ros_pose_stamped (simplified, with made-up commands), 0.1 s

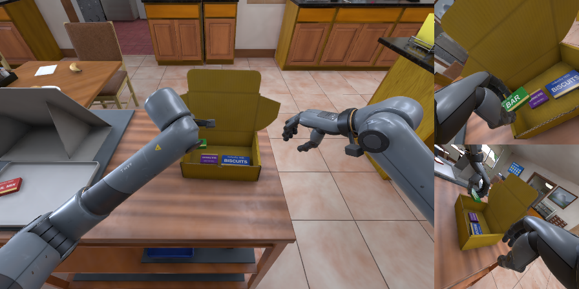R 532 -222 1009, 19 17 -97, 74 62 26, 29, tips 16 24 124, 26 70 124, 6 70 125, -15 70 121. L 570 86 971, 0 0 -100, -100 -1 0, 31, tips 17 -22 123, 26 -71 124, 6 -70 124, -15 -69 121. Base. Head 0 45. Camera 132 0 1398, 71 0 -71, 0 -100 0
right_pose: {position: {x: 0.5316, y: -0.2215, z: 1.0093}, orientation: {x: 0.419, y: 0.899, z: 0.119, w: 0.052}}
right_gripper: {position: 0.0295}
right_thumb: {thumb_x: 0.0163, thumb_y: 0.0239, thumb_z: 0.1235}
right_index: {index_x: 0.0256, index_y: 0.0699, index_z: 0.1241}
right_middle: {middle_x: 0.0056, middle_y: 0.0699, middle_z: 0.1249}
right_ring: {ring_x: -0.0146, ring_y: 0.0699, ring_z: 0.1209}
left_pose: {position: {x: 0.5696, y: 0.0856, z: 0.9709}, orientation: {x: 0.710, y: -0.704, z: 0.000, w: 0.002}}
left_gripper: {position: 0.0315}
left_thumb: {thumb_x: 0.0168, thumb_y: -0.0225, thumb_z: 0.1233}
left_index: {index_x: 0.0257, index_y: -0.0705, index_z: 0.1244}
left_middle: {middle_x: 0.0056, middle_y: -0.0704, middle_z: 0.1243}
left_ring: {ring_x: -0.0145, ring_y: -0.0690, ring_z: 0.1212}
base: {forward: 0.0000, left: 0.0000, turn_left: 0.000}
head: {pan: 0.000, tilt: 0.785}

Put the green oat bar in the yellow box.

right_pose: {position: {x: 0.5317, y: -0.2216, z: 1.0092}, orientation: {x: 0.419, y: 0.899, z: 0.120, w: 0.052}}
right_gripper: {position: 0.0293}
right_thumb: {thumb_x: 0.0164, thumb_y: 0.0241, thumb_z: 0.1235}
right_middle: {middle_x: 0.0056, middle_y: 0.0698, middle_z: 0.1248}
right_ring: {ring_x: -0.0145, ring_y: 0.0699, ring_z: 0.1208}
left_pose: {position: {x: 0.5769, y: 0.0196, z: 0.9759}, orientation: {x: 0.698, y: -0.716, z: 0.003, w: -0.001}}
left_gripper: {position: 0.0163}
left_thumb: {thumb_x: 0.0177, thumb_y: -0.0302, thumb_z: 0.1218}
left_index: {index_x: 0.0257, index_y: -0.0663, index_z: 0.1237}
left_middle: {middle_x: 0.0056, middle_y: -0.0691, middle_z: 0.1240}
left_ring: {ring_x: -0.0145, ring_y: -0.0676, ring_z: 0.1209}
